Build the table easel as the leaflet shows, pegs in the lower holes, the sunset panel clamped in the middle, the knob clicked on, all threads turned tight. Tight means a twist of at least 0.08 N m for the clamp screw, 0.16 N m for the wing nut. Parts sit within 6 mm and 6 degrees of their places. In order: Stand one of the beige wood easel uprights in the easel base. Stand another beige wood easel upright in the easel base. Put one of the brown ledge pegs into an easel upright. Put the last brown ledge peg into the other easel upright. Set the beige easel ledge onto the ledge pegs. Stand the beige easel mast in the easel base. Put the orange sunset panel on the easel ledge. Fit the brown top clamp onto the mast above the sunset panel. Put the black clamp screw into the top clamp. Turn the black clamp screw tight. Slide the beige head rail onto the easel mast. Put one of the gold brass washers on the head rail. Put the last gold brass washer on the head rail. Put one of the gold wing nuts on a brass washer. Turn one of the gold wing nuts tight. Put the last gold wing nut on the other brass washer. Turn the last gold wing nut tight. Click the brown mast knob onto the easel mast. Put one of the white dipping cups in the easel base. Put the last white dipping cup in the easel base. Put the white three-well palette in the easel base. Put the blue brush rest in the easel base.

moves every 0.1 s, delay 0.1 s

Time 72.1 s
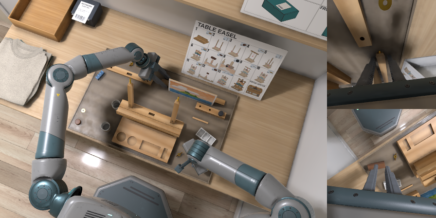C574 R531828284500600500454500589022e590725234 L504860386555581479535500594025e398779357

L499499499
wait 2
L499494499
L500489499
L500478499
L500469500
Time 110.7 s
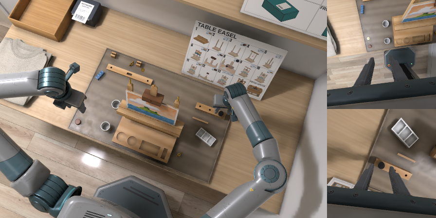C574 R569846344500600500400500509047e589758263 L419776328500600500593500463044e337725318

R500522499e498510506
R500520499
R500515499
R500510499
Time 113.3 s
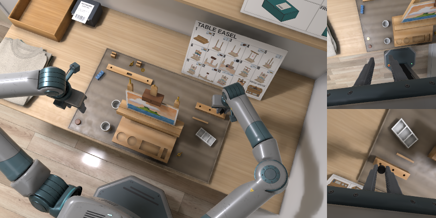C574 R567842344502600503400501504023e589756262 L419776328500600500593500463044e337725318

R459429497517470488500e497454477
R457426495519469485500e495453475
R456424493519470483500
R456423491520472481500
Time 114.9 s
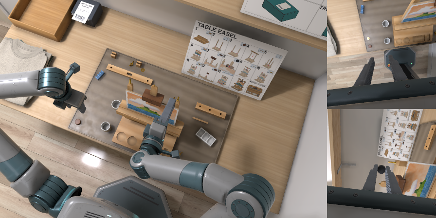C574 R505765330535533588494594467023e550697248 L419776328500600500593500463044e337725318

R456545498498492472500
R467542499496494478500
R475536500495496483500
R483527500496497488500
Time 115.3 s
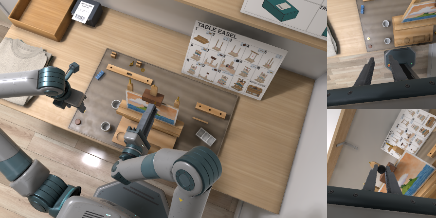C574 R490779330535522591529590468023e519698264 L419776329500600500593500463044e337725318

R489518500497498492500
R494510499
hold
hold
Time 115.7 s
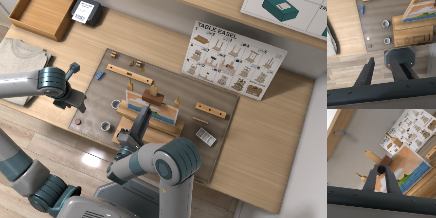C574 R485786330535521591540585465023e509702270 L419776328500600500593500463044e337725318

hold
hold
R501499500
R501500501
R502500503499500501500
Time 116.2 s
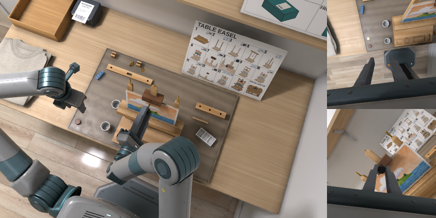C574 R485787330535521591540585465023e508702270 L419776328500600500593500463044e337725318

R503500504
R504500505499501501500
R503500506499500501500
R503501505
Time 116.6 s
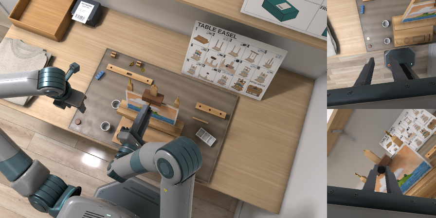C574 R485787332535523591539585464023e510702270 L419776328500600500593500463044e337725318

R502501504
R502500502
R502499501
hold
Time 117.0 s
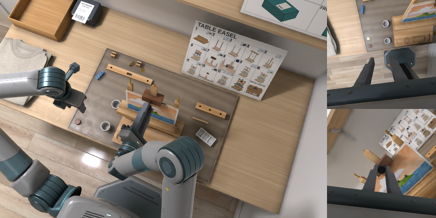C574 R486788334535523591539585463023e512703271 L419776328500600500593500463044e337725318

hold
hold
R501499500
R501500501
R502501504
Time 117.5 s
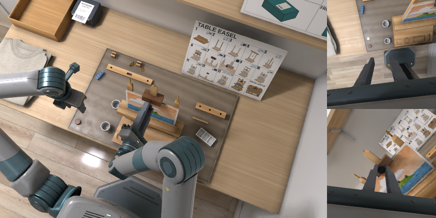C574 R486787334535523591539585463023e512703271 L419776328500600500593500463044e337725318

R503501506
R504501506
R504501506
R503501504
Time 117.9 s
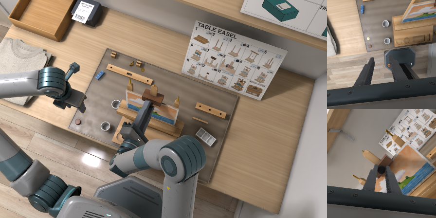C574 R487788336535523591539585463023e513703271 L419776328500600500593500463044e337725318

hold
hold
hold
R500499499
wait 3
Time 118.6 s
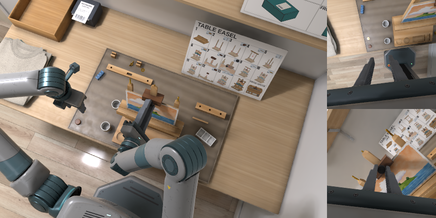C574 R487788338535523591539585463023e514704272 L419776328500600500593500463044e337725318

R501499499
hold
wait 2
R501499499509506521500
R501499499517511542500
